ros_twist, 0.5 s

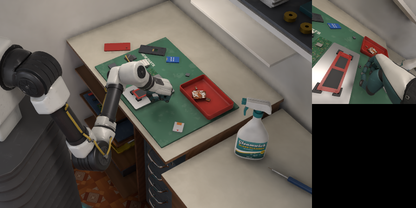R 399 -384 925, 3 3 -100, 67 -74 0, 0, tips 17 36 107, 20 53 108, 7 45 63, -10 42 56, -22 42 51. Base. Camera -716 -800 2172, 64 25 -73, 35 -94 -1

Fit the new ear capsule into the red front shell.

twist: {linear: {x: 0.127, y: 0.051, z: 0.006}, angular: {x: 0.10, y: -0.09, z: 0.19}}
gripper: {position: 0.000}
thumb: {thumb_x: 0.000, thumb_y: 0.000, thumb_z: 0.000}
index: {index_x: 0.000, index_y: 0.000, index_z: 0.000}
middle: {middle_x: 0.000, middle_y: 0.000, middle_z: 0.000}
ring: {ring_x: 0.000, ring_y: 0.000, ring_z: 0.000}
little: {little_x: 0.000, little_y: 0.000, little_z: 0.000}
cmd_vel: {linear: {x: 0.000, y: 0.000}, angular: {z: 0.000}}
